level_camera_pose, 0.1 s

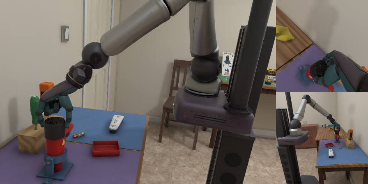R -223 297 597, 2 100 -2, -100 1 -8, 35, tips 17 13 124, 15 81 125, 6 45 63, -10 42 56, -22 42 51. Base. Camera 463, 3 29 96, 100 -9 0
R444574399502600498400501492035t500500500i500500500m500500500r500500500l500500500 B500500500

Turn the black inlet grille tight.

R444574399501600500409501542020t501527495i502473495
